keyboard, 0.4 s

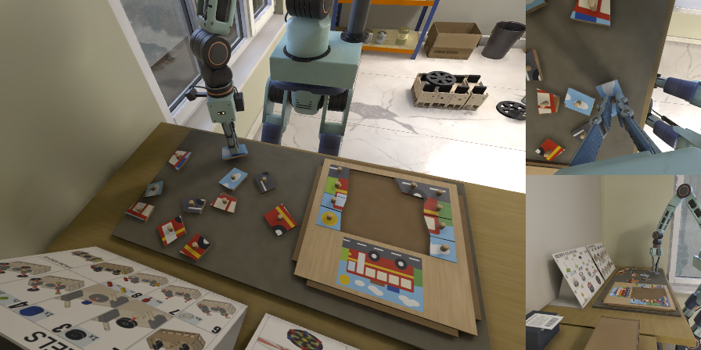R -126 509 518, 0 100 -2, -4 2 100, 11. Base. Camera 576, -6 78 62, 100 7 0

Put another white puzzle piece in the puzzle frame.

> d31 r20 s21 q15 x11
